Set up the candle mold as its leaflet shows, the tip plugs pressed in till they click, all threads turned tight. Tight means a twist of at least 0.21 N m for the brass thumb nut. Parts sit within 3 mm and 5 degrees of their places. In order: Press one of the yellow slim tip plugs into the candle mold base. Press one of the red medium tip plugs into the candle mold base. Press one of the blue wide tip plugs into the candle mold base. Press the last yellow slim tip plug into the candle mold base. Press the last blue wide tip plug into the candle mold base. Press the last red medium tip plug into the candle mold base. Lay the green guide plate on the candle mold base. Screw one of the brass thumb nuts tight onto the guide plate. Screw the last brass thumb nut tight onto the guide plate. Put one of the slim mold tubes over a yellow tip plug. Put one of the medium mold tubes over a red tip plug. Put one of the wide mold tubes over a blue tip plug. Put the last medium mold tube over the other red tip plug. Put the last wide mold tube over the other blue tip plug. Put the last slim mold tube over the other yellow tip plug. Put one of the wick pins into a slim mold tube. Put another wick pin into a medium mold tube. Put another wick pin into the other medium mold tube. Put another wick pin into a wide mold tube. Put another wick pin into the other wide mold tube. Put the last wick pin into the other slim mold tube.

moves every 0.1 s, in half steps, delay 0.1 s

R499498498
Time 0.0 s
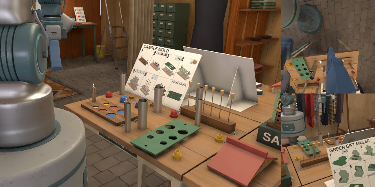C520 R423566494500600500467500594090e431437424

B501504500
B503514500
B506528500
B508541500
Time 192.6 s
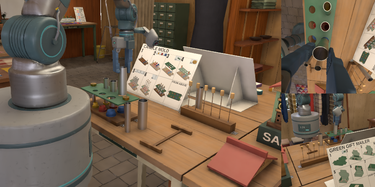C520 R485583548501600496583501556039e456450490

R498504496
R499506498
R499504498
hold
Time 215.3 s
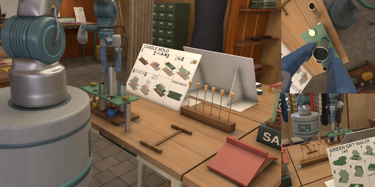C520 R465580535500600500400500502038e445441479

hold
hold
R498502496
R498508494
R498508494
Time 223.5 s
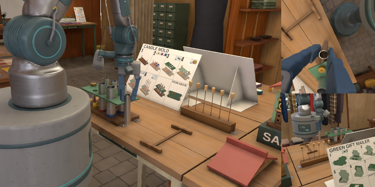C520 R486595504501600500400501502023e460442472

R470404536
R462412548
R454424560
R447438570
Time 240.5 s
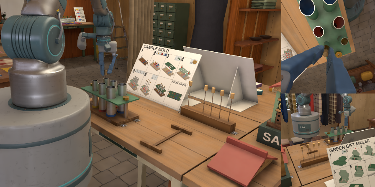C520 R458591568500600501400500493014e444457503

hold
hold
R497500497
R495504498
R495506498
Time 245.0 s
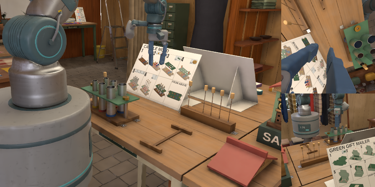C520 R523575555499600500400499493030e474460491

R599508478
R597512479
R595518478
R585526480
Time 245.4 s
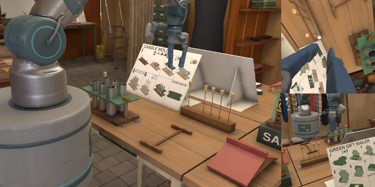C520 R542578552499600500400499493030e486469491

R567534485
R544534490
R521528493
R507516495
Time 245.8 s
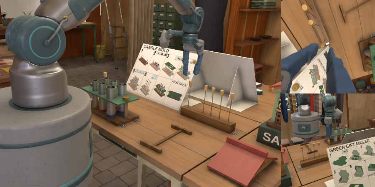C520 R556585549499600500400499493030e493477492

R500506496
hold
hold
hold
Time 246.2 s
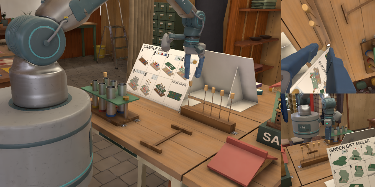C520 R556587549500600500400500493030e494478492

R502506499
R504516498
R504526498
R502530499
R501526497
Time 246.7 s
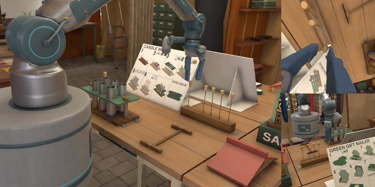C520 R557592549500600500400500493030e495481493

R501520497
R501510497
R501504497
hold
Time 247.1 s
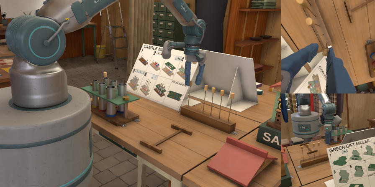C520 R558596549500600500400500493030e496483494

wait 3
R497496497500500500482
hold
hold
R499498498
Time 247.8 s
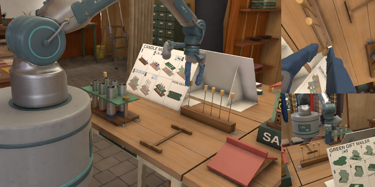C520 R557596549500600500400500493030e496483494

hold
hold
hold
hold
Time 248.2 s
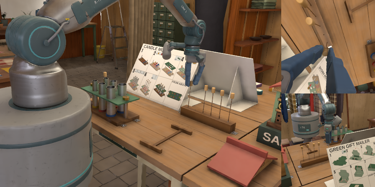C520 R557596549500600500400500493014e496483494

R498490496
R498476496
R499458498
R499442498
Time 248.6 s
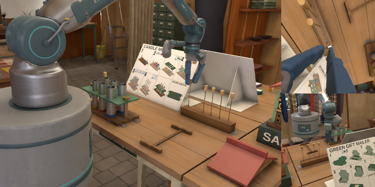C520 R558590549500600500400500493014e496481493

R497440497
R490450498
R476462499
R453470502
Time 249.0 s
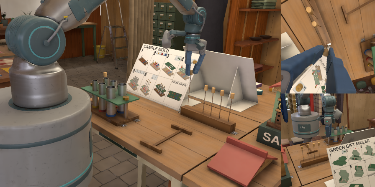C520 R555582549500600500400500493014e492475491

R432470504
R415464505
R407462506
R403460506
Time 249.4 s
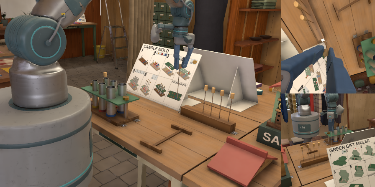C520 R539575551501600500400501493014e482464490

R403460506
R403460506
R403460506
R403460506
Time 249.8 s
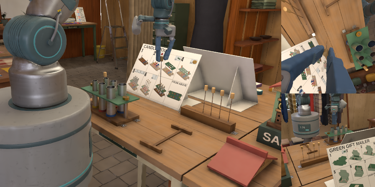C520 R518567553501600500400501493014e469453487

R403462506
R403462506
R401464507
R401466507
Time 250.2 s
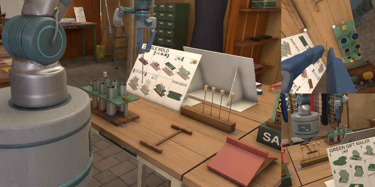C520 R497560554501600500400501493014e457446483

R402468509
R404472508
R411482505
R424494504
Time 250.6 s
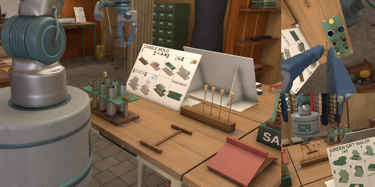C520 R476555556501600500400501493014e447442480

R445504503
R468512500
R486514497
hold
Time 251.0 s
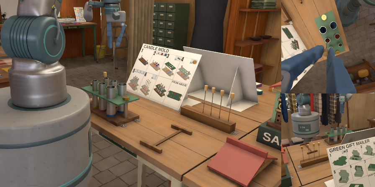C520 R468557557500600500400500493014e444441480

hold
hold
R497510499
R496528500
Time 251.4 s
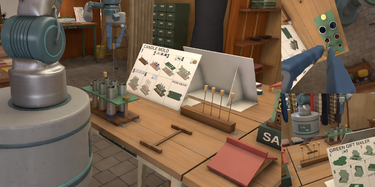C520 R468558557500600500400500493014e444442481

R496550500
R499568498
R498582496
R498584496
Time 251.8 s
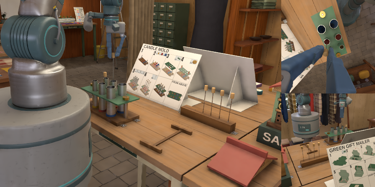C520 R468573557500600499400500493014e447446488

R498574496
R498560496
R498544496
R499532498
